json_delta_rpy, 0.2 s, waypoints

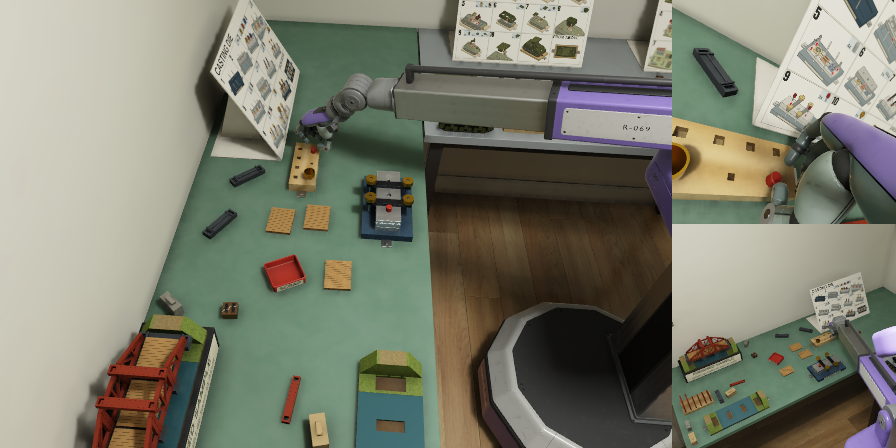R 877 -284 40, 1 2 -100, 89 -46 0, 7, tips 18 29 104, 18 66 105, 6 36 86, -9 31 78, -18 32 70. Base. Camera 758 807 975, 3 -66 -75, -100 -7 2

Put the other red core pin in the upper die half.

{"arm": {"position": {"x": 0.6, "y": 1.4, "z": -12.2}, "grip": 0.09, "thumb": {"thumb_x": 0.0, "thumb_y": -1.0, "thumb_z": 0.0}, "index": {"index_x": -1.0, "index_y": 1.0, "index_z": 0.0}, "middle": {"middle_x": -0.1, "middle_y": 0.2, "middle_z": 0.3}, "ring": {"ring_x": 0.0, "ring_y": -0.2, "ring_z": -0.6}, "little": {"little_x": 0.3, "little_y": 0.3, "little_z": 0.7}}}
